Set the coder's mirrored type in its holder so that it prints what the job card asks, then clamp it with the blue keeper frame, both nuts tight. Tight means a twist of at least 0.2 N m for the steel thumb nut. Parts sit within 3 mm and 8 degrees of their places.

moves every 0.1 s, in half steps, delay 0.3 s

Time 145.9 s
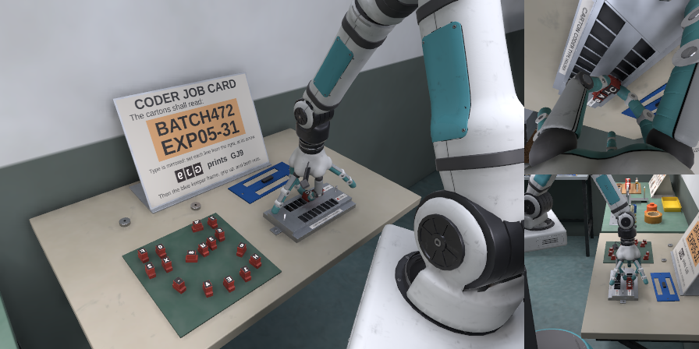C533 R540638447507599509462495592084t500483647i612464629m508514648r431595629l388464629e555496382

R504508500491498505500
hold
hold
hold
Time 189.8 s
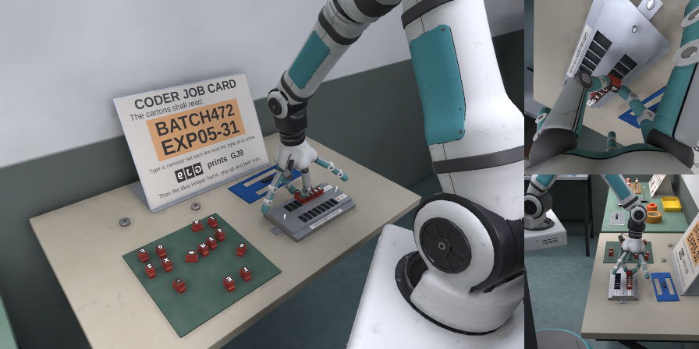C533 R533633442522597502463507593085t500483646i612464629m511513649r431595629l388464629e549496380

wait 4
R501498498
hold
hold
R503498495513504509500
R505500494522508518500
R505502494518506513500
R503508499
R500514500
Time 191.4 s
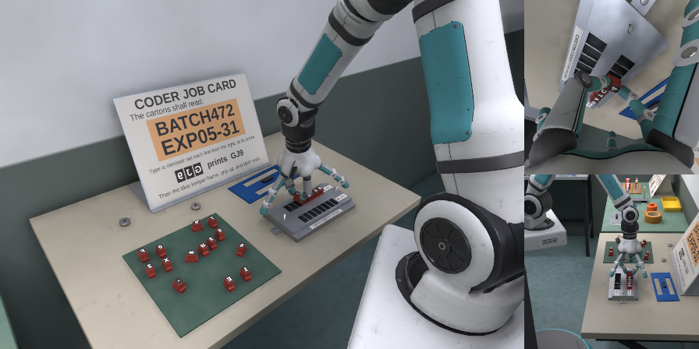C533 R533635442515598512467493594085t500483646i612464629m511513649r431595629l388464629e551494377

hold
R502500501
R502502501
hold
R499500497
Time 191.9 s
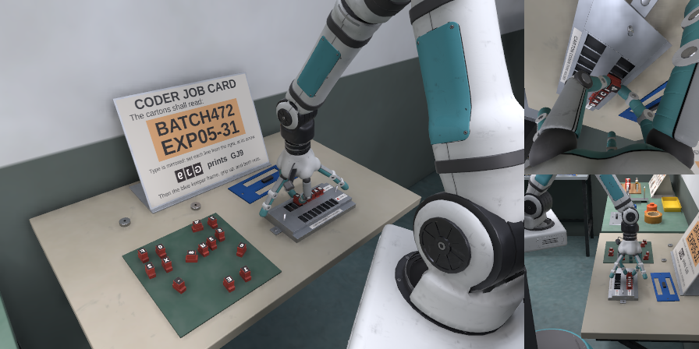C533 R533636442515598512467493594085t500483646i612464629m511513649r431595629l388464629e551494377

hold
R499500497
hold
R500500500
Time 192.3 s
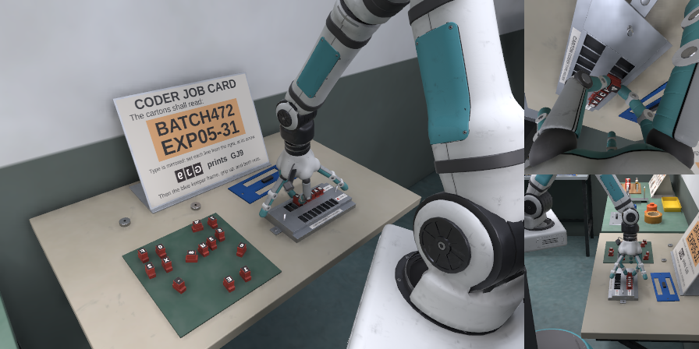C533 R532636442515598512467493594085t500483646i612464629m511513649r431595629l388464629e550494378

R500500500
R500500500
R500502500
R502502501499500502500
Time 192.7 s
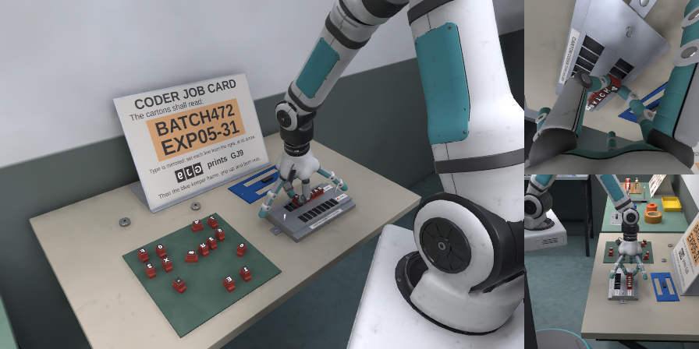C533 R532637442515598512467493594085t500483646i612464629m511513649r431595629l388464629e550495378

R503502499498500504500
R505502498499500506500
R507504499497500514500
R509506500497498521500
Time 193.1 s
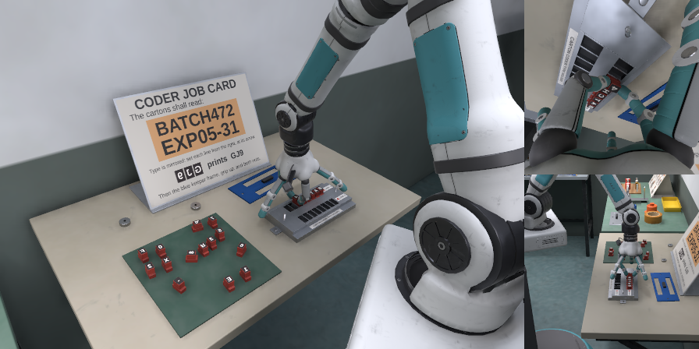C533 R532637442514598512467493594085t500483646i612464629m511513649r431595629l388464629e550495378

R511506501497498523500
R509504500498500521500
R506500501497500514500
R504498500498500508500
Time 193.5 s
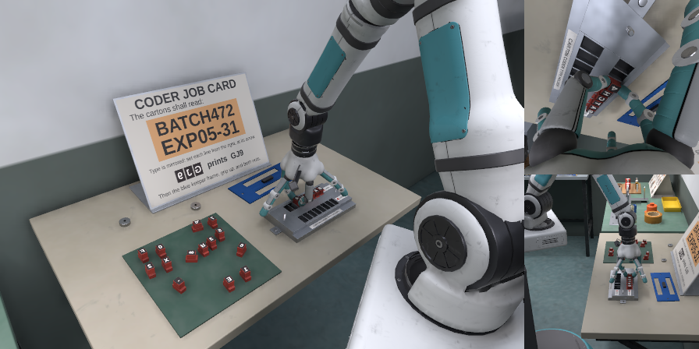C533 R533639442501600510467491594085t500483646i612464629m511513649r431595629l388464629e554494379

hold
hold
hold
Rt500498500m500502500
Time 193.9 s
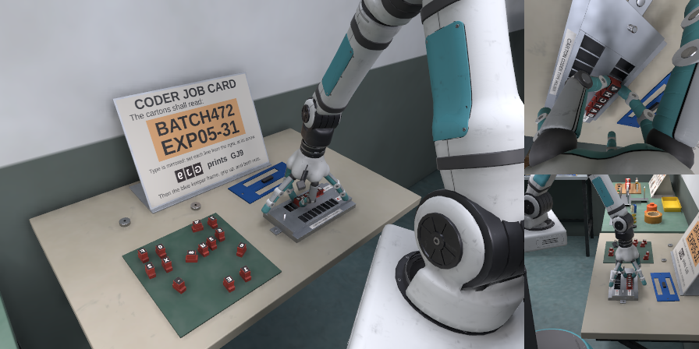C533 R534639442493599509468490594085t500483646i612464629m511513649r431595629l388464629e556494380

Rm499503500
Rt500498500
Rt500498500m501502500
Rt500497500
Rt500497500m502501500
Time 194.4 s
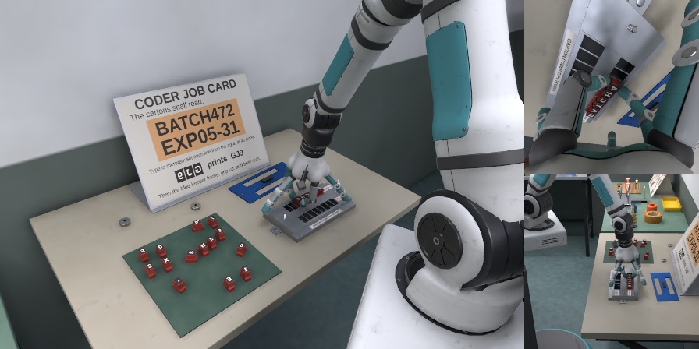C533 R534639442493599509468490594087t500482646i612464629m510515649r431595629l388464629e556494380

hold
Rm502501500
hold
Rm501501500
hold
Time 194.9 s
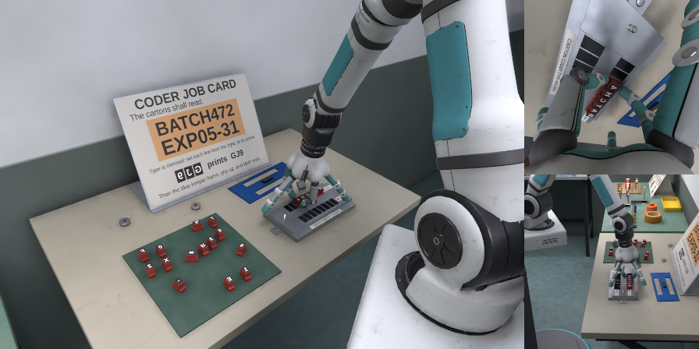C533 R534639442493599509468490594091t500478646i612464629m513518649r431595629l388464629e556494380

hold
R494476495
R482454491
R448462479498498499500
R413486468496496496500
R389498463494494495500
R382500459495494497500
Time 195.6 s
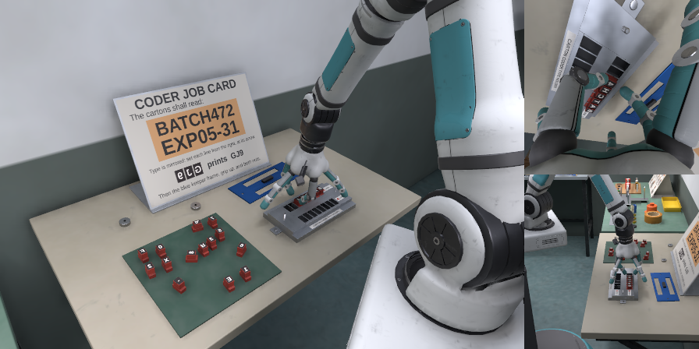C533 R528633440493599508468490594092t500478646i612464629m513518649r431595629l388464629e556492375

R381500457495496497500
R381500457495496497500
R386504459495496497500
R398508463495496497500
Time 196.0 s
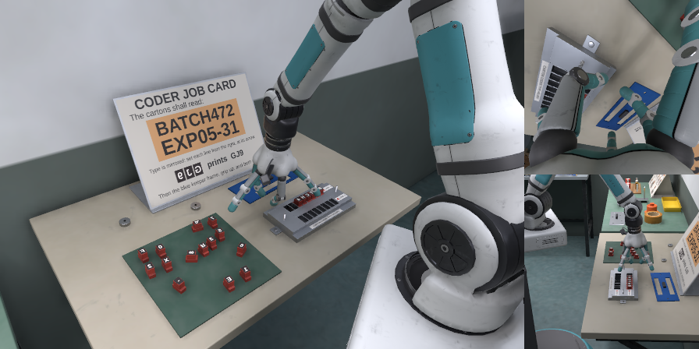C533 R507633433497600505464494593092t500478646i612464629m513518649r431595629l388464629e544494373

R425516472496496500500
R455520482497498501500
R483514494
R496504498
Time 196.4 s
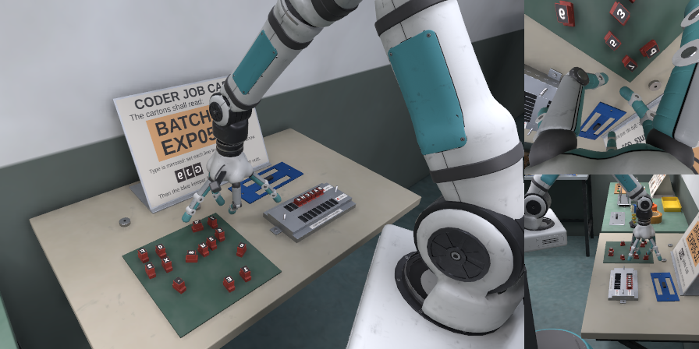C533 R483634425500600501461499592092t500478646i612464629m513518649r431595629l388464629e533499373

hold
R502498501
hold
hold
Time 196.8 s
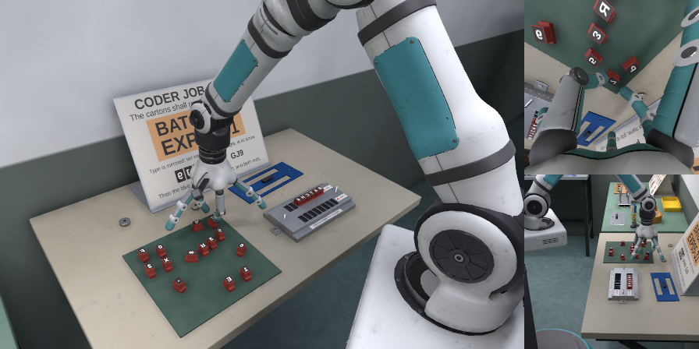C533 R479637423500600500461499592092t500478646i612464629m513518649r431595629l388464629e531501374

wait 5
R503506499498500499500
R503514499498502499500
R502520501
R503520499
R503514499
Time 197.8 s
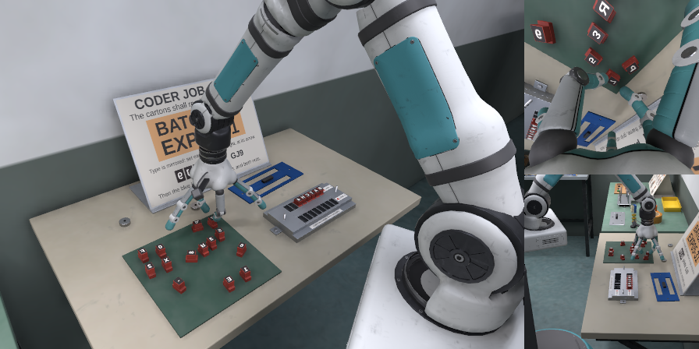C533 R479638423500600500461500592092t500478646i612464629m513518649r431595629l388464629e530502375

R503508499
hold
hold
hold
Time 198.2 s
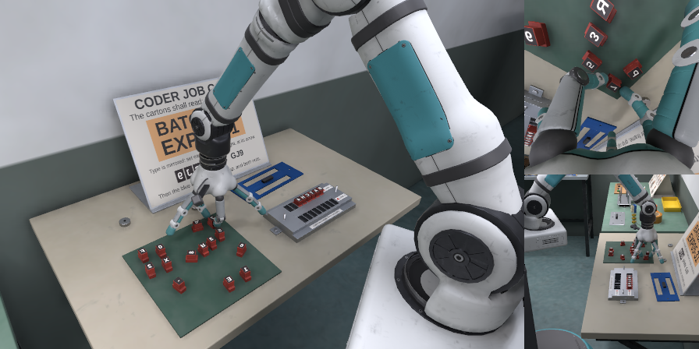C533 R479642423500600500462500592092t500478646i612464629m513518649r431595629l388464629e528503376

Rt500503500m499499500
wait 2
Rt500503500m499499500
Rm499499500
Rt500503500m499499500
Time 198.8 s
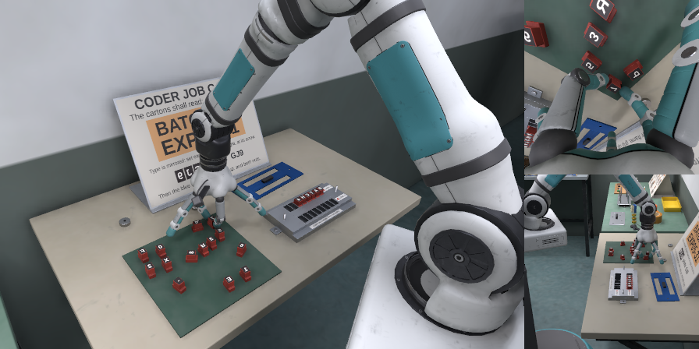C533 R479642423500600500462500592089t500481646i612464629m512517649r431595629l388464629e528503376

Rm499499500
Rm499498500
hold
Rm499498499
Rm498498499
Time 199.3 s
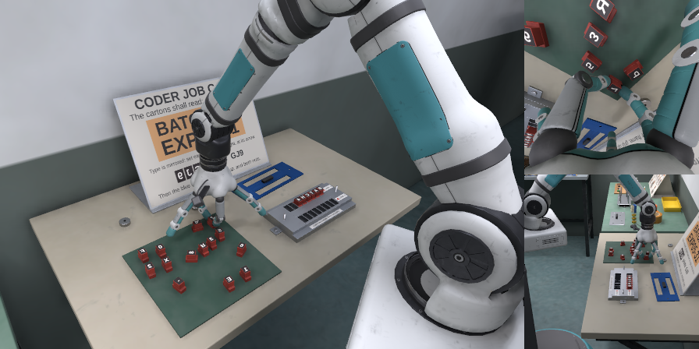C533 R479642423500600500462500592086t500484646i612464629m511516649r431595629l388464629e528503376

Rm498498499
Rt500500501
Rm499498500
Rm500498500
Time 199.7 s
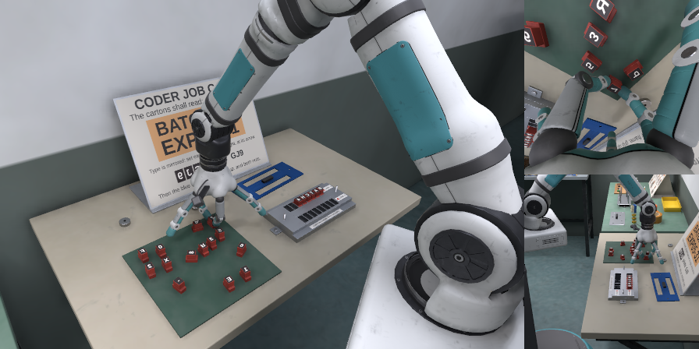C533 R479642423500600500462500592085t500484646i612464629m510515648r431595629l388464629e528503376

Rm500497500
R501494498t500501499m499496498
R501472498t500500499m499496498
R506450501t500499499
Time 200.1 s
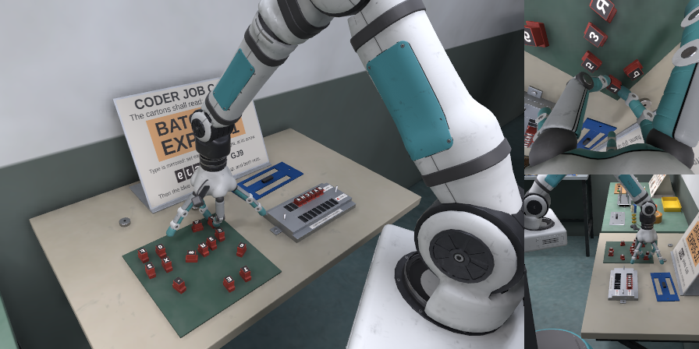C533 R479642423500600500462500592085t500483648i612464629m510514649r431595629l388464629e528503376

R529442510501500498500t500500499m498497498
R556450518501500494500t500501499m497497498
R586468529500502487500t500503499
R609488536501500485500
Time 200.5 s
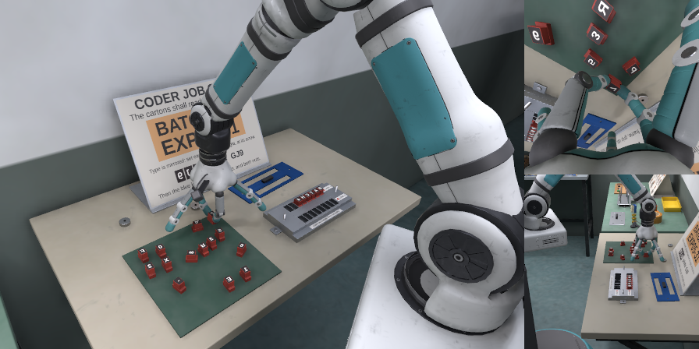C533 R480635423500600500462500592085t500482647i612464629m510512648r431595629l388464629e533499373

R620498541501500485500
R623500540502500483500
R619502539502500483500
R610504534502500483500
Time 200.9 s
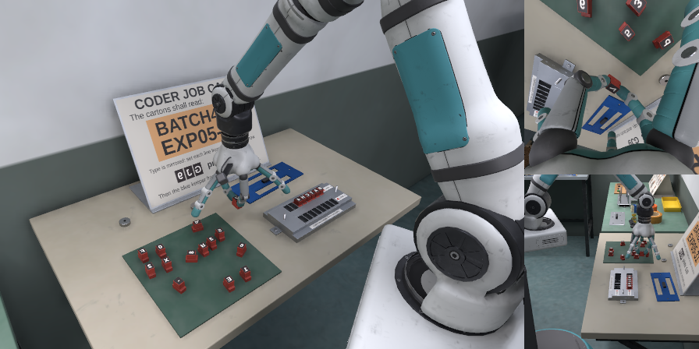C533 R500630430508600500462503592084t500483647i612464629m509513648r431595629l388464629e541495374

R583512526502500487500
R554516518502500492500
R525512508
R508504502
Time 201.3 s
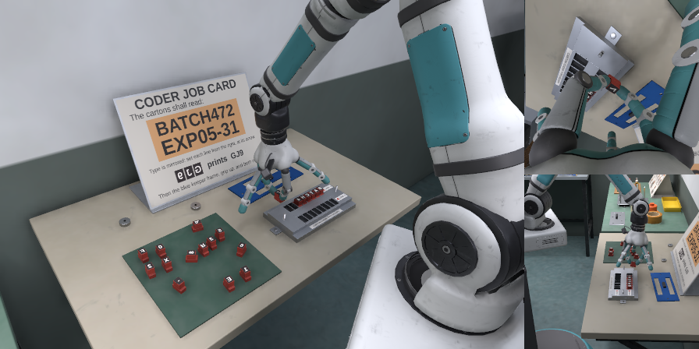C533 R524630438519598501463507593084t500483647i612464629m509513648r431595629l388464629e547495377

hold
hold
hold
hold
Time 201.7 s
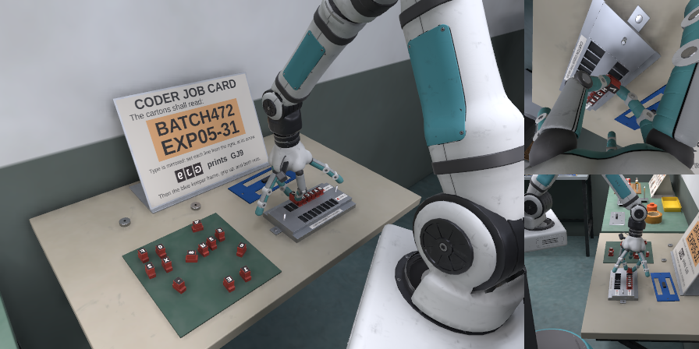C533 R529633440522598501463507593084t500483647i612464629m509513648r431595629l388464629e548496379

hold
R501498498498494499500
R501500498498490499500
R501504498
R503510499
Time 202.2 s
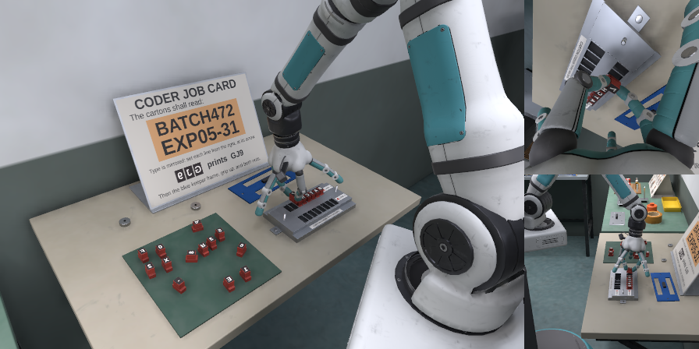C533 R529633440522598501461507592084t500483647i612464629m509513648r431595629l388464629e547496379

R503512499
R503510499
R501506498
hold
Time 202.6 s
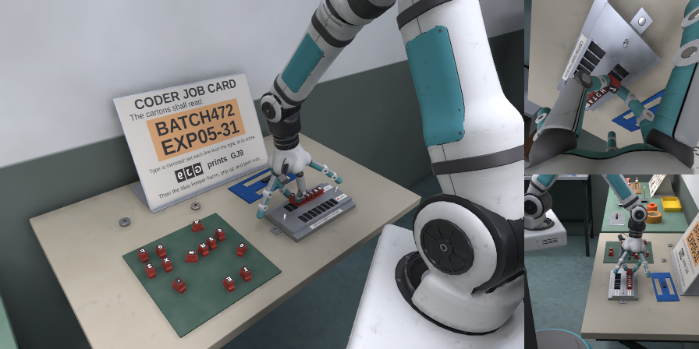C533 R529635440522597502459508591084t500483647i612464629m509513648r431595629l388464629e547497380

hold
hold
R500500500501498503500
hold
R501500498
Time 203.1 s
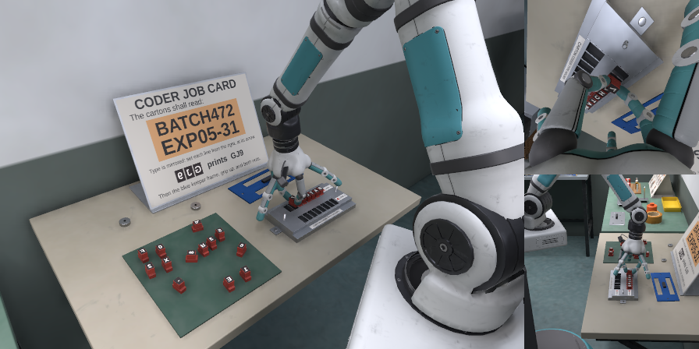C533 R529636439522597502459508591084t500483647i612464629m509513648r431595629l388464629e546497380

R502500496
R500500496
R499500497
hold
R500500500
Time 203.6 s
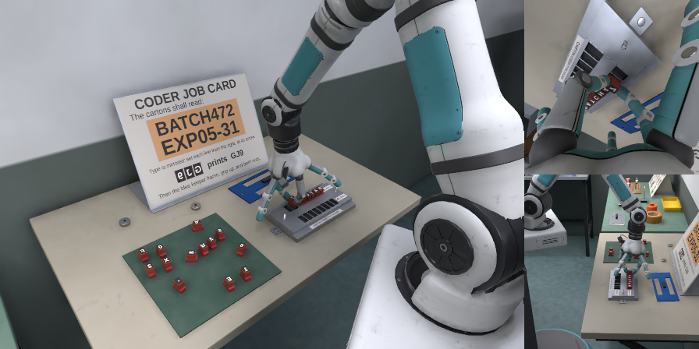C533 R529636439521598502458507590084t500483647i612464629m509513648r431595629l388464629e547497380

R499500502
hold
R502502501
hold
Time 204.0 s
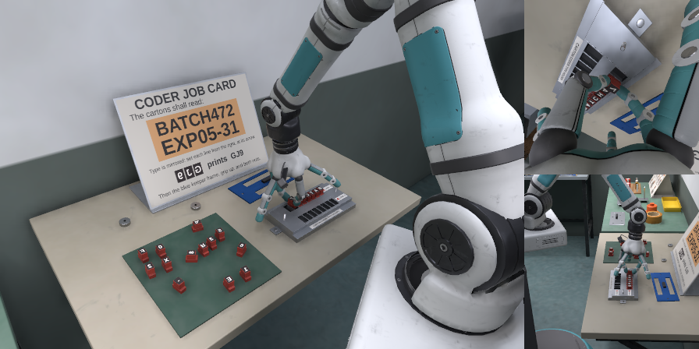C533 R528637439521598502458507590084t500483647i612464629m509513648r431595629l388464629e546497381

R503504499499500502500t500502500m499497499
R505506498499500506500t500503500
R507506499497500514500m500497500
R510508498497500521500t500504499
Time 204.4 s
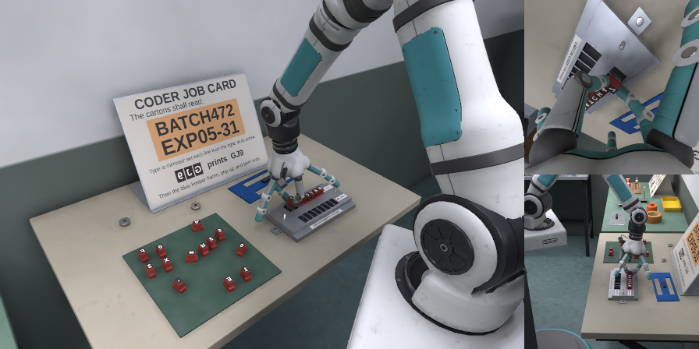C533 R528637440521598502458507590084t500482647i612464629m508512648r431595629l388464629e546498381

R512510499496498522500t500506497
R510510498497498521500
R507510499497500514500
R504508497498500508500
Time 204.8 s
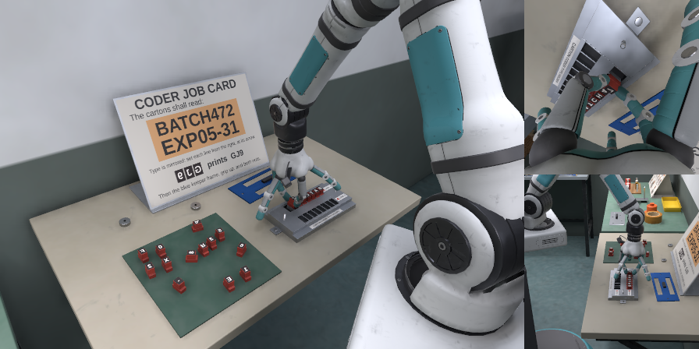C533 R529638440510600501457504590084t500482648i612464629m507512648r431595629l388464629e550496381

R502508496498500504500
Rm501498500
hold
hold
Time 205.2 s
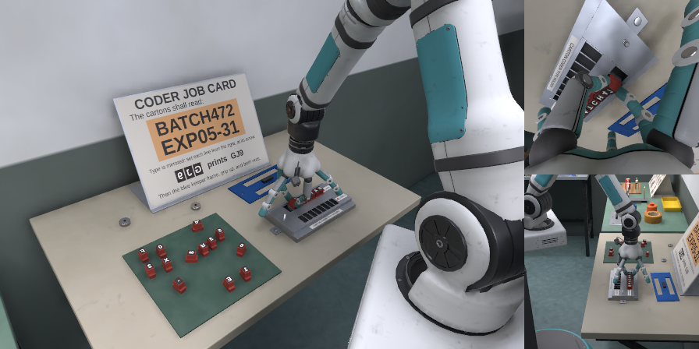C533 R530638440500600499456501590083t500483647i612464629m506513648r431595629l388464629e553496381

R502496496499500497500
R499484497501500494500t500503499
R497480496502500483500
R495480497503502477500
R493484496503502475500
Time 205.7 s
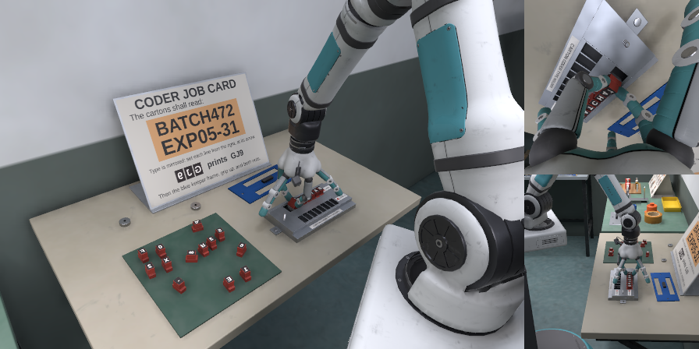C533 R530637440501600499457501590083t500484647i612464629m507514649r431595629l388464629e553495380

R495486497504500478500
R499492497503500486500
hold
hold
